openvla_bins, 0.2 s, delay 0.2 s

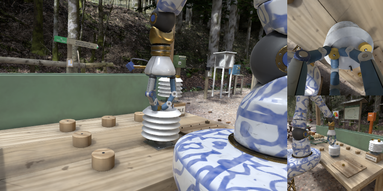R 45 30 637, -4 99 16, 60 -10 79, 16, tips 0 -18 146, 12 9 145, -14 7 146. Camera 266, 4 -99 -16

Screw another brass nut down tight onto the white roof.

128 128 128 128 128 128 0 128 128 128 137 126 133 127 128 128
